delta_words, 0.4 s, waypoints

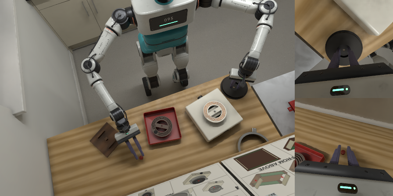R -163 1127 109, 37 58 -73, -89 1 -45, 26. L 410 1162 510, 0 100 0, -97 0 22, 29. Base. Camera 1181, -10 93 36, 99 10 0

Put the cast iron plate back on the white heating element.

R down 1 tipaway 0 L up 8 tipaway 0 open 16 B500500500
